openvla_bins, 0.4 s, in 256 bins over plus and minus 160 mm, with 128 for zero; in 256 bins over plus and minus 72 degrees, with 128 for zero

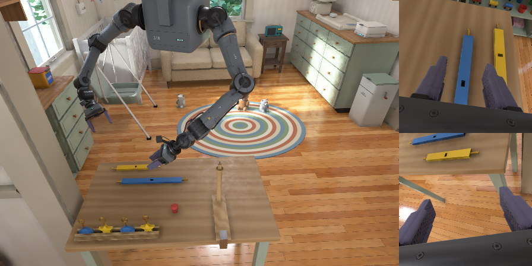R -552 -41 1437, 50 85 -17, -86 49 -13, 94. L -222 137 1189, -78 51 36, 0 -58 81, 52. Base. Camera 937, -3 -81 -58

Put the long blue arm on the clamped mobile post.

129 149 143 128 128 128 255 129 149 143 128 128 128 142 128 128 128
